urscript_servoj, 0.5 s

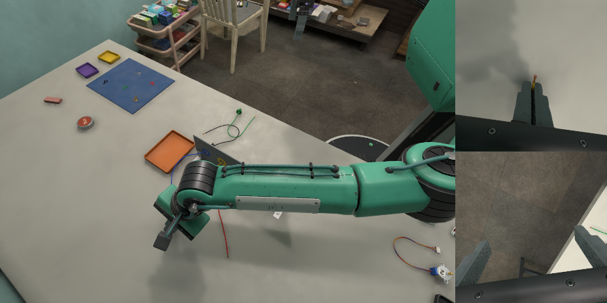R joints 107 31 -87 101 -74 99 -108, 548 -97 225, 0 0 -100, 0 100 0, 110. L joints 90 33 -102 38 89 -57 -115, 878 467 28, 43 12 -90, 77 -57 29, 2. Torso joints 512. Camera 728 624 589, 3 -56 -82, -100 -3 -1
servoj([1.8593, 0.5364, -1.5101, 1.7567, -1.2885, 1.7259, -1.8921]) # right
rq_move(0) # right
servoj([1.5652, 0.5753, -1.7824, 0.6630, 1.5592, -0.9994, -2.0146]) # left
rq_move(250) # left
set_torso([0.512])

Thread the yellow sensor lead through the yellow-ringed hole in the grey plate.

servoj([1.5476, 0.5387, -1.7583, 0.5630, 1.5820, -1.0013, -2.0871]) # left
rq_move(254) # left
